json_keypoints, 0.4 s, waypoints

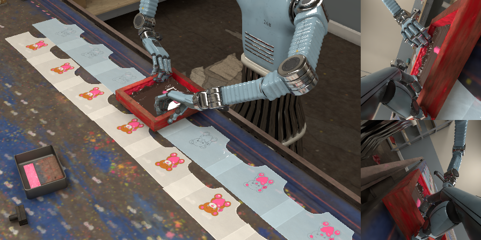R 386 -267 42, 46 10 -88, 0 99 11, 18, tips 16 71 128, 25 105 127, 6 105 128, -11 107 122, -27 103 106. L 510 -36 43, 50 -10 -86, 1 99 -11, 18, tips 16 -71 128, 24 -105 127, 6 -105 127, -11 -106 122, -28 -102 106. Camera 1348 1129 1139, -48 -63 -61, -79 62 -1
{"right": {"points": [331.6, -279.1, 148.5, 386.3, -285.6, 40.3, 386.2, -248.4, 44.5], "thumb": [16.1, 70.9, 128.2], "index": [25.1, 104.6, 127.4], "middle": [6.1, 105.3, 127.6], "ring": [-11.2, 107.1, 122.4], "little": [-27.4, 102.6, 106.4]}, "left": {"points": [449.4, -23.8, 145.6, 510.0, -17.0, 40.5, 509.6, -54.5, 44.6], "thumb": [16.0, -70.6, 128.0], "index": [24.4, -104.9, 127.2], "middle": [6.1, -104.8, 127.2], "ring": [-11.3, -106.3, 122.0], "little": [-27.8, -101.8, 105.9]}}

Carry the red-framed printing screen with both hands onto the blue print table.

{"right": {"points": [331.8, -277.8, 136.5, 386.8, -278.2, 29.2, 386.9, -255.4, 31.6], "thumb": [18.1, 90.1, 121.6], "index": [22.9, 89.8, 123.2], "middle": [6.5, 97.2, 125.1], "ring": [-11.2, 104.0, 121.6], "little": [-27.3, 102.4, 106.4]}, "left": {"points": [451.2, -22.7, 133.2, 511.6, -22.1, 28.9, 511.6, -45.3, 31.4], "thumb": [17.2, -90.5, 121.0], "index": [22.8, -89.3, 122.7], "middle": [6.1, -96.8, 124.7], "ring": [-11.2, -103.7, 121.5], "little": [-27.8, -102.3, 105.8]}}
